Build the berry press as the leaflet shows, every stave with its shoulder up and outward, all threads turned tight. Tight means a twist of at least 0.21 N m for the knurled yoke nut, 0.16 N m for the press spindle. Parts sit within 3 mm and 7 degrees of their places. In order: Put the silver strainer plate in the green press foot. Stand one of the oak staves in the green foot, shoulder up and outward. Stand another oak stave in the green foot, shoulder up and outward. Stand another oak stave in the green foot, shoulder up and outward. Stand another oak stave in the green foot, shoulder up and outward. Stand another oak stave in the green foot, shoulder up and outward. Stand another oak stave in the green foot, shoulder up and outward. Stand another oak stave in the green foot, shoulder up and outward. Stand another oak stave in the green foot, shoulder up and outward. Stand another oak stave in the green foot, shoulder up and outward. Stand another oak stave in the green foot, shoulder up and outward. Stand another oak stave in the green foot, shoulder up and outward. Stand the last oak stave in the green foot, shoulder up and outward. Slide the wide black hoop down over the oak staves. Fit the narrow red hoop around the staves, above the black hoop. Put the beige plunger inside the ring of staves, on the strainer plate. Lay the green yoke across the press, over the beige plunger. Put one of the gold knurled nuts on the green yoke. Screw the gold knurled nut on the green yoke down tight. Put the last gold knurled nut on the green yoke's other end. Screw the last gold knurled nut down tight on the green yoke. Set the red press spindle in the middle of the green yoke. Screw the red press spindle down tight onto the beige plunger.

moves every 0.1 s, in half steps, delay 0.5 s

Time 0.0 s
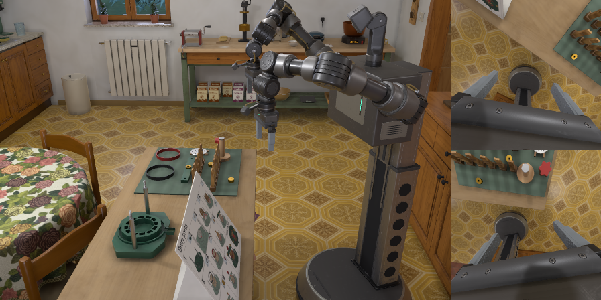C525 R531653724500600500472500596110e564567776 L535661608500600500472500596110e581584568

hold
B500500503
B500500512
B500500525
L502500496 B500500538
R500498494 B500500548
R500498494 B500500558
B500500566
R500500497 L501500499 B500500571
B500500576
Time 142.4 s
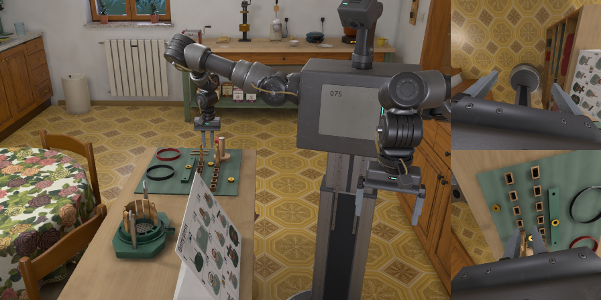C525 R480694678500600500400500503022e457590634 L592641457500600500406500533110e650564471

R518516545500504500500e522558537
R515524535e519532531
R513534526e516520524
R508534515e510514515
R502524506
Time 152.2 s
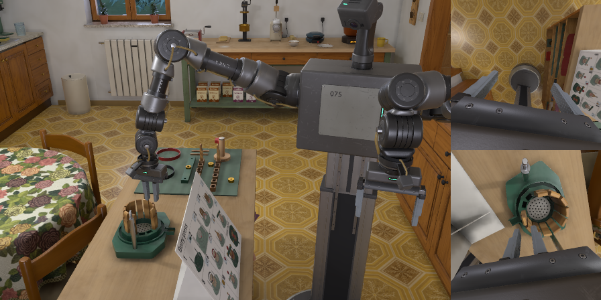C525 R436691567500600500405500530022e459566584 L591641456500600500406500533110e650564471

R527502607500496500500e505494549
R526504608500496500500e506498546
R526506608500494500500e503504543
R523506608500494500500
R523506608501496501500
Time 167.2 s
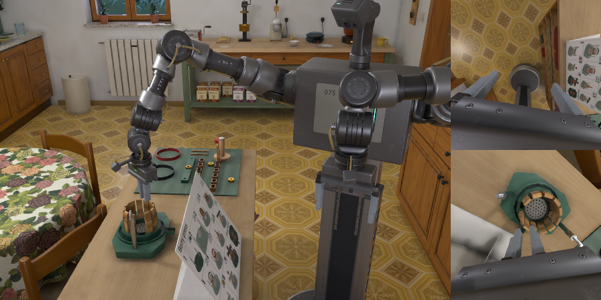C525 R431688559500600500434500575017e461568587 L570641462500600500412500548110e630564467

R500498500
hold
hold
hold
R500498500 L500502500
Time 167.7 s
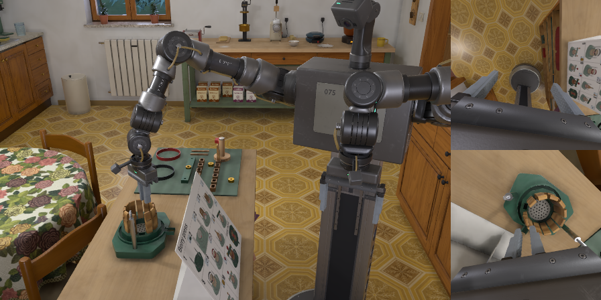C525 R432689557500600501433500575017e461568586 L571641461501600500412500547110e632564466

Re503502503 L500510500e500510500
Re505504506 L500518500e500520500
Re508506506 L501526501e500526500
Re509508508 L500530500e501530501
Re511510509 L501534499e501536501
Re512512511 L501536499e500538500
Re514512509 L500538500e500540500
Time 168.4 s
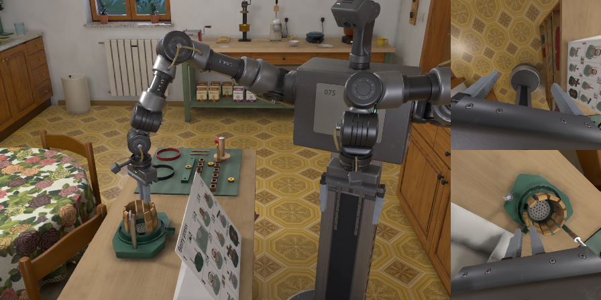C525 R432688557500600500433500574017e461569587 L571643461501600500412500547110e631566466

Re514512509 L501540501e500540500
Re512512508 L501536501e500536500
Re511512506 L500530500e500530500
Re510510505 L500526500e500526500
R501502501e507508502 L500520500e500520500
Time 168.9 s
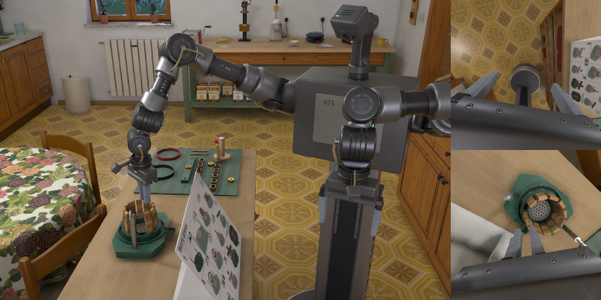C525 R432688557500600500433500574017e464572589 L571652461501600500412500547110e632576466

Re504506502 L500510500
hold
hold
hold
hold
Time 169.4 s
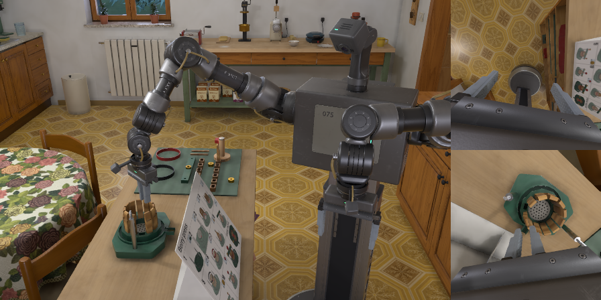C525 R432688557500600500433500575017e467574591 L571660461501600500412500547110e631584466

R505500512500498500505e495502518
R511500528500496500500e490502543
R522500555500492500500e490498567 L501500501
R530500580500488500500e498490579
R537500596500486500500e508482584
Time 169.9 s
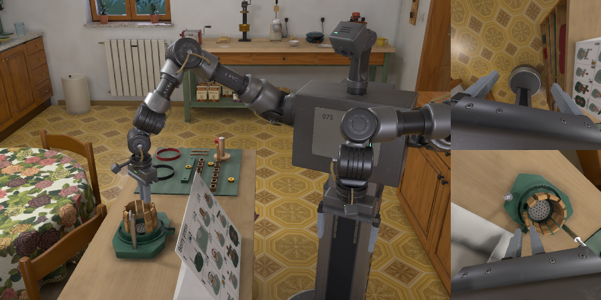C525 R432688557500600501433500574017e467575591 L571661461501600500412500547110e631584466

R539500604500486500500e514480586
R540500606500484500500e520482586
R541502607501484499500e524484585
R540502606501484499500e529482578
R540502606501486499500e532482573
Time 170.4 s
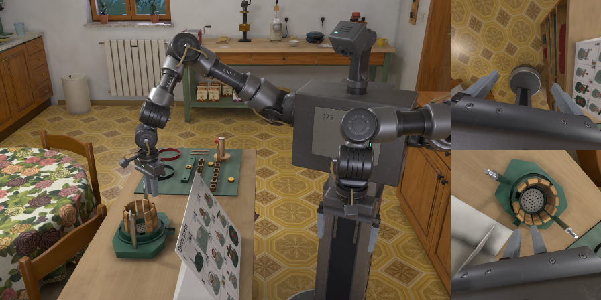C525 R438688573500600500427500569022e467573608 L571661461501600500412500547110e632584466

R540502606500486500500e535482567
R541504607500484500500e537484563
R540504606501484499500e538486558
R540506606501486499500e538488555
R540506606500486500500e539490551
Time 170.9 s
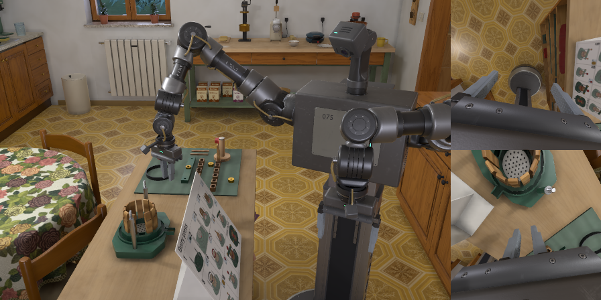C525 R448689601500600500418500558022e474568631 L571661461501600500412500547110e632584466

R540506606500484500500e541492549
R540506606503484500500
R541506607503486500500
R540506606500486500500
R539506604500484500500
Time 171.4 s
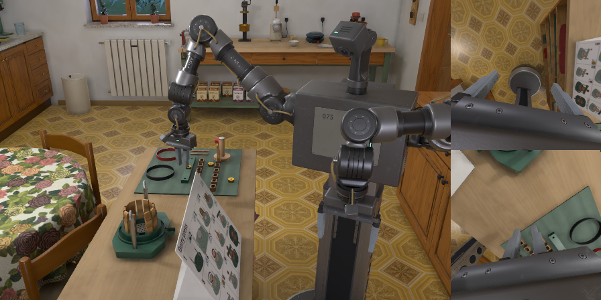C525 R459690630500600499411501545022e484565647 L571661461501600500412500547110e632584466

R541506607501484499500
R540506606501484499500
R540508606500484500500
R540506606501486501500
R540506606503486500500
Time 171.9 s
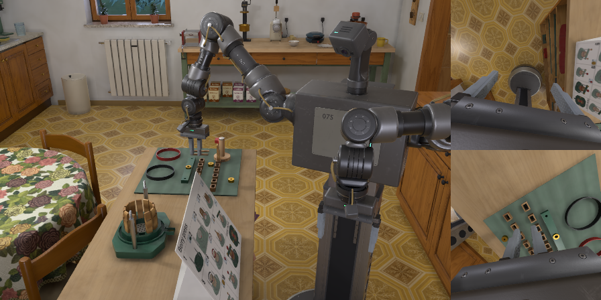C525 R470692658500600499405500532022e495564660 L572661461501600500412500547110e632584466

R539508604501484499500
R538512603500484500500
R534518593500488500500
R527530567503492500500
R517538541503494500500
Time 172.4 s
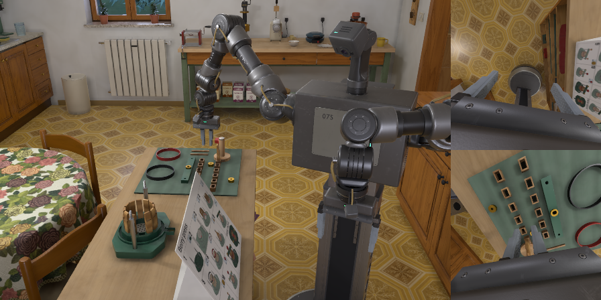C525 R481694686500600500402500519022e505567671 L572661461501600500412500547110e632584466

R507536517
R501524504
R499512499500500500500
R500506500
hold
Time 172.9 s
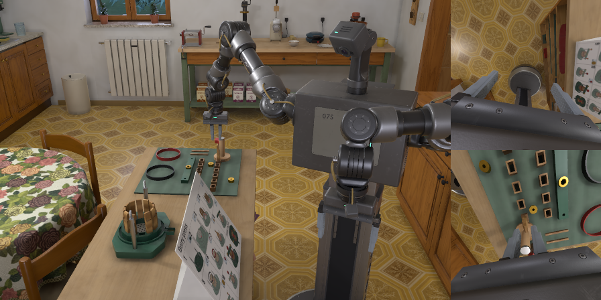C525 R489700707500600500400500508022e509576680 L572661461500600500412500547110e632584466

hold
hold
R500506500500498500500
R503516500
R501528501500498500500
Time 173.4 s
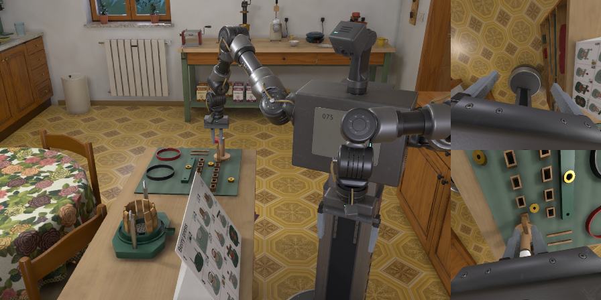C525 R489704708500600500400500508022e509579682 L572661461501600500412500547110e632584466

R501534501
R501532501
R500522500
R500510500
hold
hold
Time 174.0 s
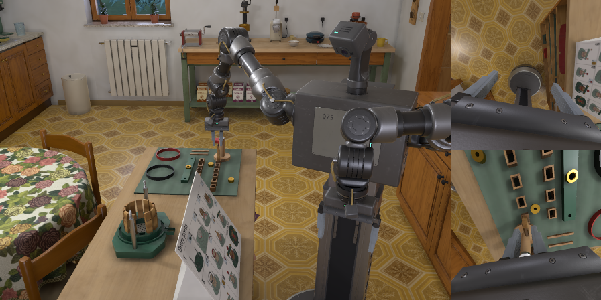C525 R489708708500600500400500506022e508583684 L572661461501600500412500547110e632584466

R500500500500500500478
R500500500
hold
hold
hold
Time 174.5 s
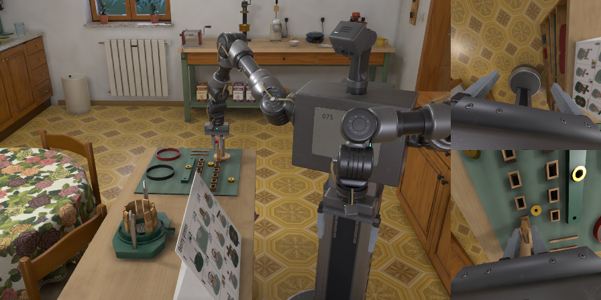C525 R489712708500600500400500506022e507586685 L572661461501600500412500547110e632584466

hold
R500498500
R500486500
R501470499
R500446497
R496428490500502500500
R487428464500510500500
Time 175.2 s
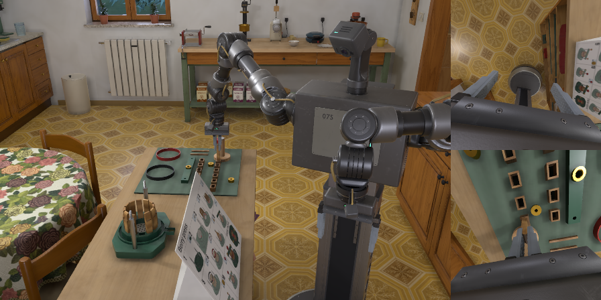C525 R489713708500600500400500506008e507586685 L572661461501600500412500547110e632584466

R476440433500516500500
R464460411500520500500
R458472401499524499500
R458478398499526499500
R458478398499524501500e473472454
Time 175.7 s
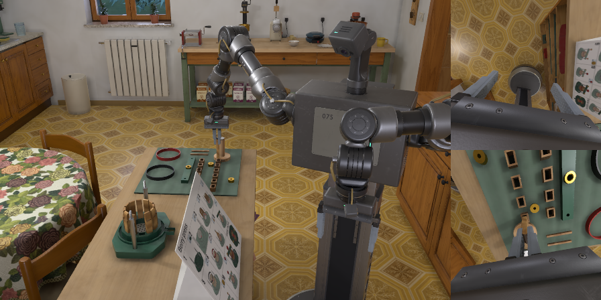C525 R488700707500600500400500508008e509574678 L572661461501600500412500547110e632584466

R458478398499524501500
R461478398499524501500
R460478397500524500500
R458478398499526499500
R458478398497526500500
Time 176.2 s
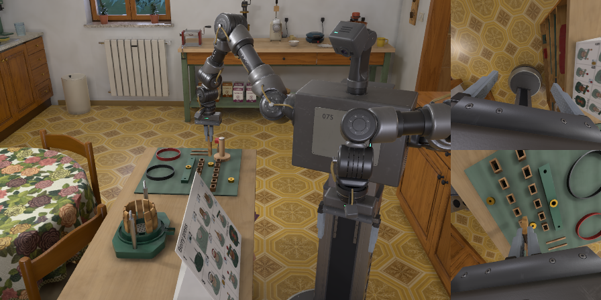C525 R478691682501600501404500528008e504563666 L571661461501600500412501547110e632584466

R459478400499524501500
R459478400500524500500
R461478398500524500500
R458478398499526501500e474498459
R458478398497526500500e475514487
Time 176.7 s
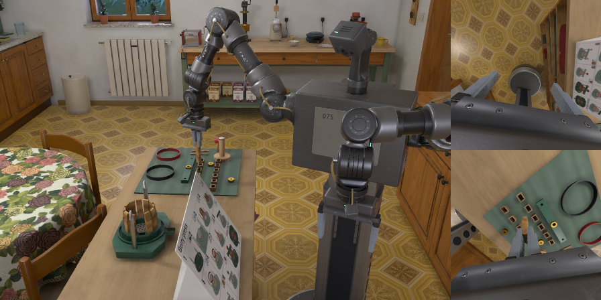C525 R468685658500600501412500547008e498559656 L572661461501600500412500547110e632584466

R458478398499524499500e470530508
R458476398500524500500e463532498
R458478401499524501500e459522469
R458478398499524501500e456524462
R458478395500524500500e458522452
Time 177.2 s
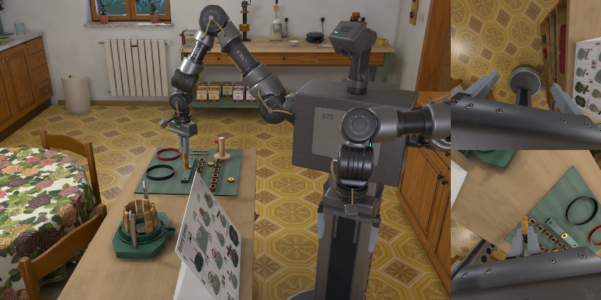C525 R457679630500600501425500566008e491557643 L571661461501600500412500547110e632584466

R458478395500526500500e463514434
R458478398500524500500e463514431
R460476397499524501500e465518433
R459478400499524501500e467522433
R458478398499524501500e466530428
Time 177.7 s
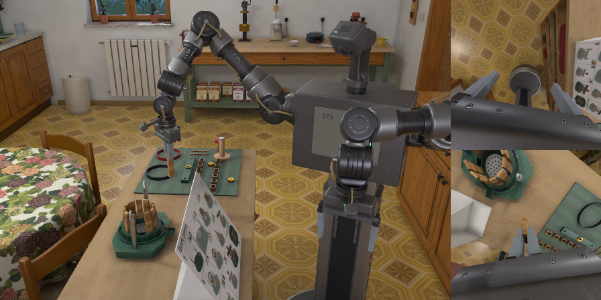C525 R445673601500600500443500582008e479564636 L571661461501600500412500547110e632584466

R459482400499524501500e465538427
R462492406500522500500e468544424
R471518427500518500500e470548439
R482548455499512501500
R491576481
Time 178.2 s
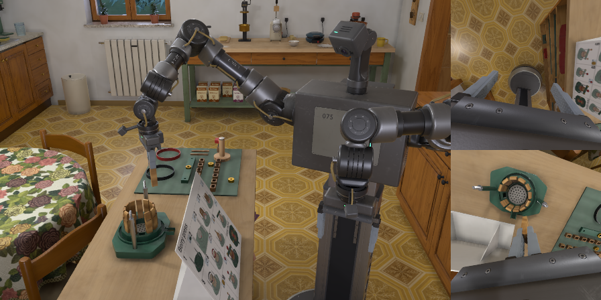C525 R435667576500600500462500592008e471568620 L571661461501600500412501547110e632584466

R497592497
R501596501
R501594501
R500578500
R501562499
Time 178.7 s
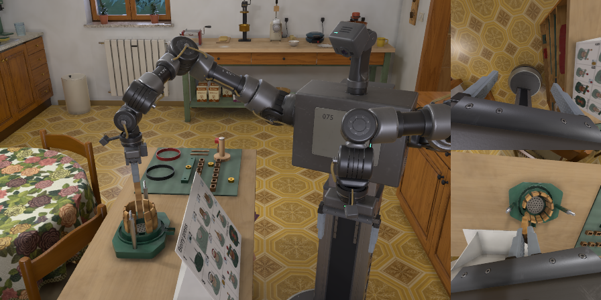C525 R426672554500600500480500598008e462581602 L571661461501600500412500547110e632584466

R501538499
R501524501
R501512501500500500500
hold
R500500500
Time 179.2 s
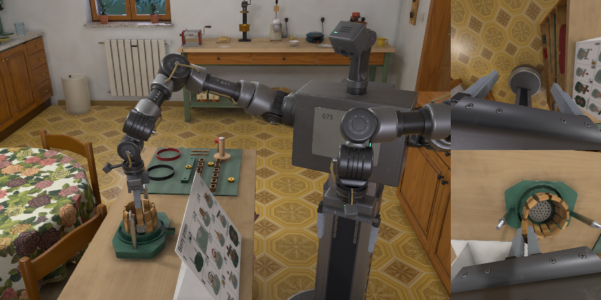C525 R426695554500600500479500598008e456594599 L571661461501600500412500547110e632584466

R500500500
hold
hold
R501502501
R501506501
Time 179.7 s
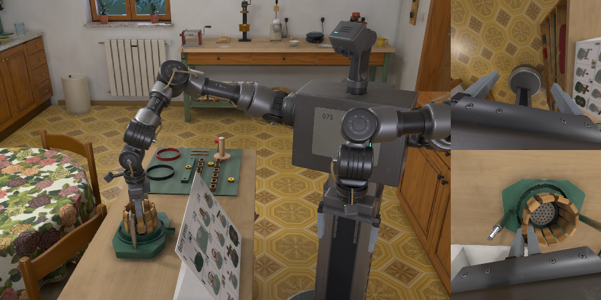C525 R426700554500600500479500598008e456596599 L571661461501600500412500547110e632584466

R500508500
R500508500
R500508500
R500508500
hold
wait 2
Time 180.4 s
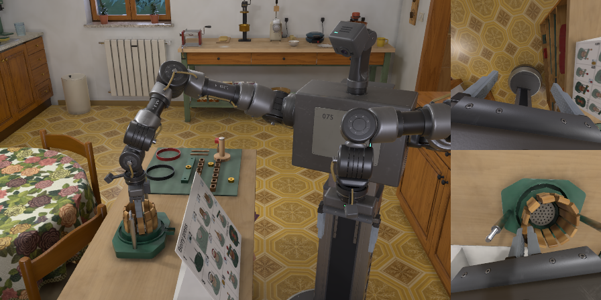C525 R426702555500600500479500598008e456597598 L571661461501600500412500547110e632584466

R501506501
R501514501
R500520500
R500518500500500500510
R500510500500500500509
hold
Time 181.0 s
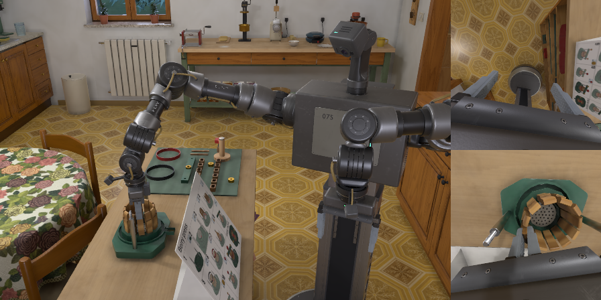C525 R426703555500600500479500598008e455598598 L571661461501600500412500547110e632584466

hold
hold
R500486500
R500470500
R501446504
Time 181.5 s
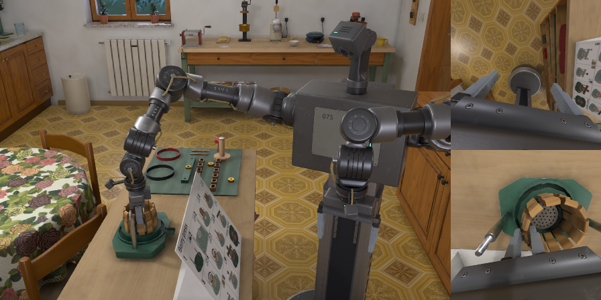C525 R426707555500600500479500598018e455600597 L571661461501600500412500547110e632584466

R503428516500500500505
R501428547
R501440579500498500500
R499458602
R502472611501498499500e514492600
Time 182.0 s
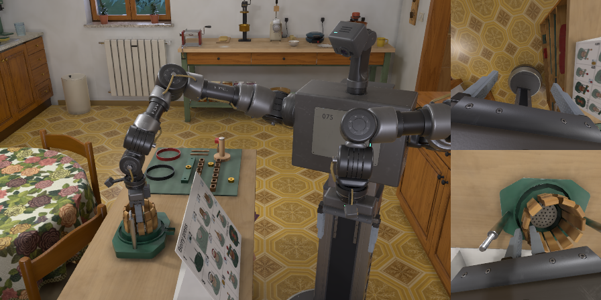C525 R426704555500600500479500598017e455598598 L571661461501600500412500547110e632584466

R501482613
R502488611503498500500
R503498612
R504506614503498500500e527512588
R503516615501498499500e532500576
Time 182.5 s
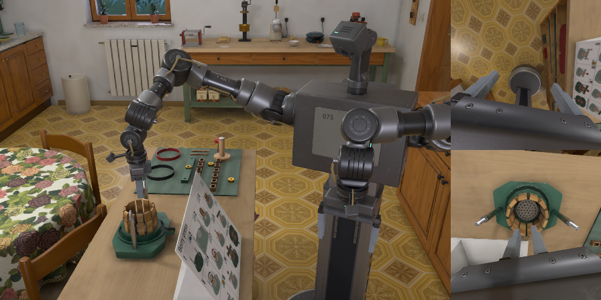C525 R426687572500600499478501598022e459590622 L572661461501600500412500547110e632584466

R500524612e533492562
R503534609501498501500e531490550
R503538606501498501500
R502540605
R500540606500498500500
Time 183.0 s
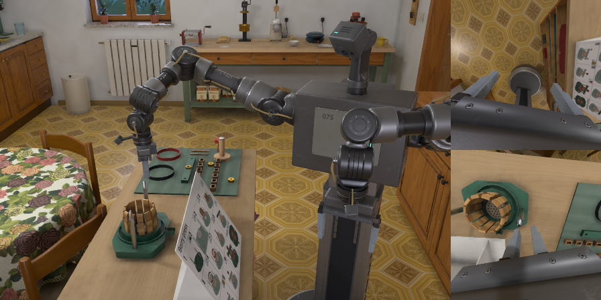C525 R427686602500600500476501597022e465593646 L571661461501600500412500547110e632584466

R502542605
R502540605
R502542605503498500500
R502542602
R501546595500498500500
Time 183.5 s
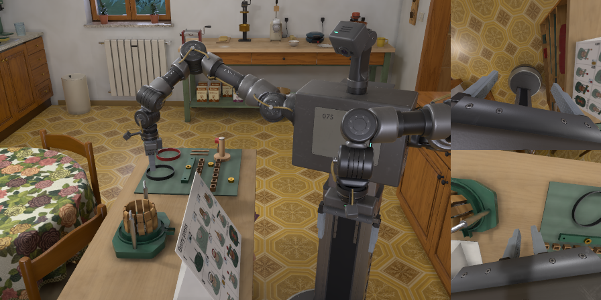C525 R427696630500600500475500597022e472591658 L572661461500600500412500547110e632584466

R500548585
R500550561
R502548533
R501536513
R500524503501500501500
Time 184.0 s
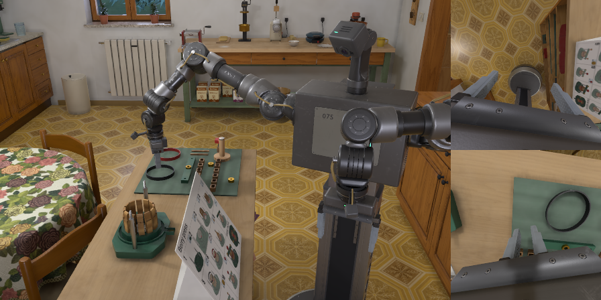C525 R427706655501600500473500596022e475594662 L572661461500600500412500547110e632584466

R500512500
R503506500
hold
R500500500
hold
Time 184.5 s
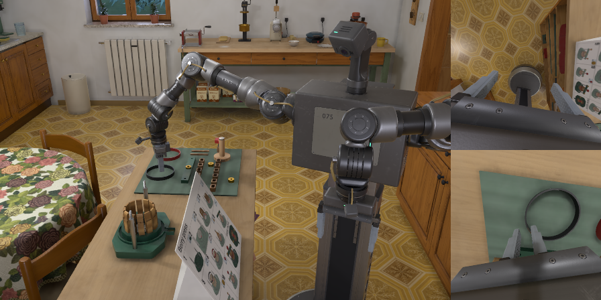C525 R427719669501600500473501596022e472603664 L571661461501600500412500547110e632584466

hold
hold
R500506500
R500514500
R500526500
R500532500
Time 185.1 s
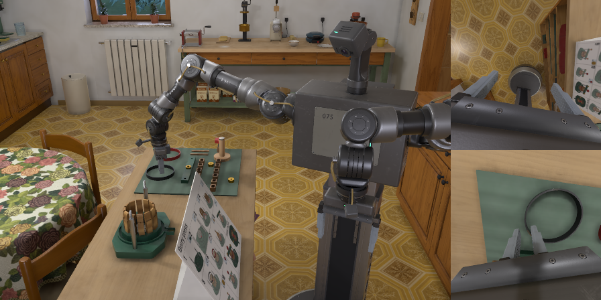C525 R427720669500600500473500596022e472604664 L571661461501600500412500547110e632584466

R500530500
R500518500
R500508500
R500502500
hold
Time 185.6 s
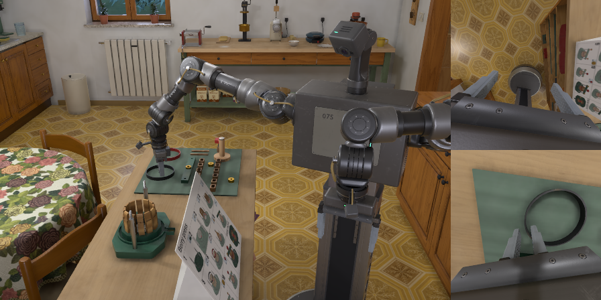C525 R427725669500600500473500596022e471608663 L571661461501600500412500547110e632584466

R500500500500498500478
hold
hold
hold
R503496500
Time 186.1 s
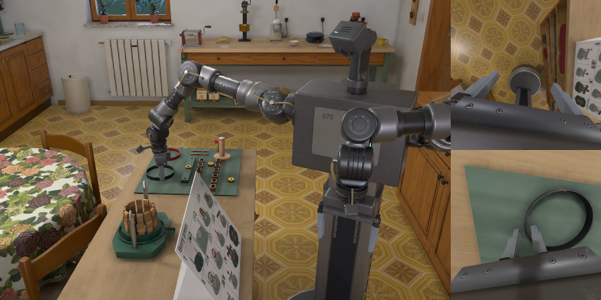C525 R427728669500600500473500596022e470610663 L572661461501600500412500547110e632584466

R503486500
R501470499
R501448492
R501428480
R504418456501496501500
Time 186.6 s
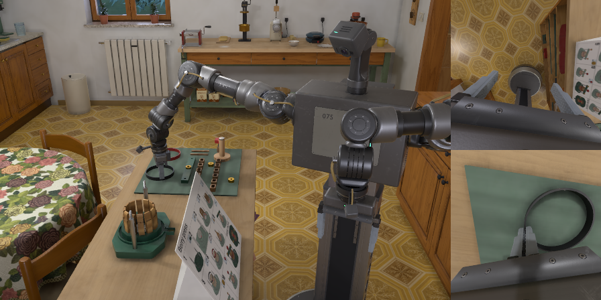C525 R427728669500600500472500596003e470609663 L571661461501600500412500547110e632584466

R504418432500492500500
R504422419501492499500
R502426415501492499500
R504428414500492500500
R507428414500492500500
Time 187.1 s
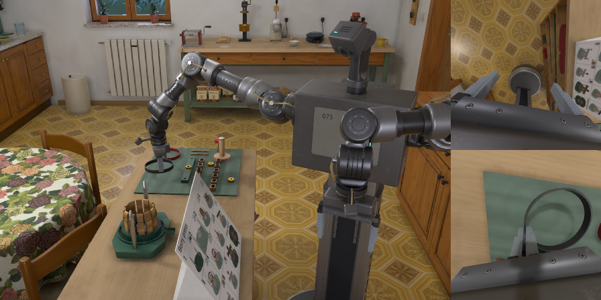C525 R427716666500600500472500596003e473602664 L571661461501600500412501547110e632584466

R507428414500490500500e503460473
R505428412500490500500e501460467
R506434410500492500500e496468466
R504438405500492500500e491474463
R505444403499490499500e489476457
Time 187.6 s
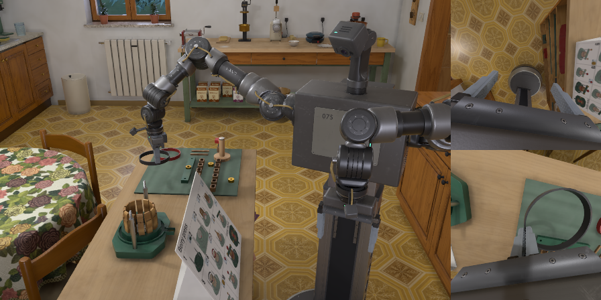C525 R429693643499600501464499593003e477586661 L571661461501600500412501547110e631584466

R505446403500490500500e488476450
R506448401500490500500e488474444
R506448398500490500500
R506450398500490500500
R505452400500490500500
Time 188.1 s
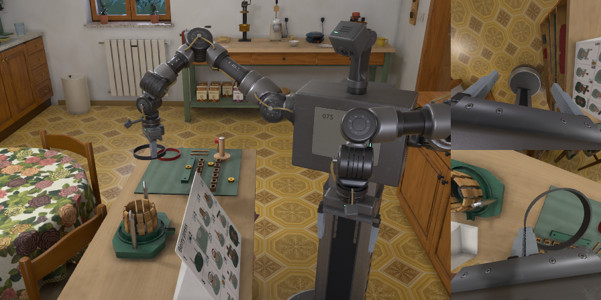C525 R430676618499600501456499590003e476578651 L571661461501600500412501547110e632584466

R505462397500490500500
R505470391499490501500
R506482388499488501500
R507494390500488500500
R505520400500490500500
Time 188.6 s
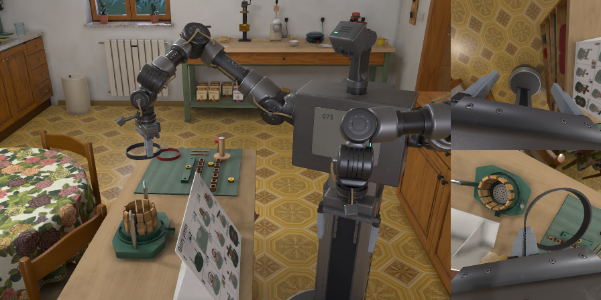C525 R431663591499600502448498585003e473571633 L571661461501600500412501547110e632584466

R504546414499492501500e475532429
R501576443499494501500
R499598474
R498606494
R499602501
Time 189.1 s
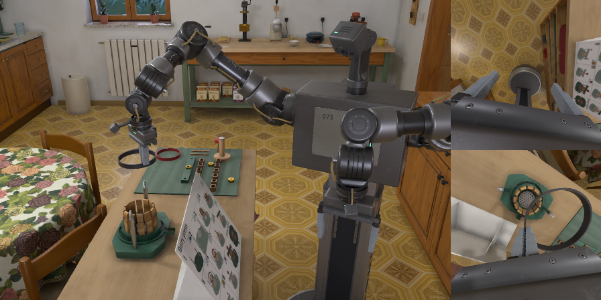C525 R433661563499600502440498580003e470568609 L572661461501600500412500547110e632584466

R500582503
R503562503
R501540501
R500526503
R500512503
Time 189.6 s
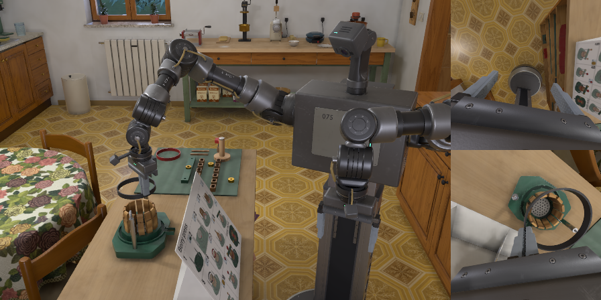C525 R433685554499600502438498578003e461582600 L571661461501600500412501547110e632584466

R501504501
hold
R500498500501500501500
hold
hold
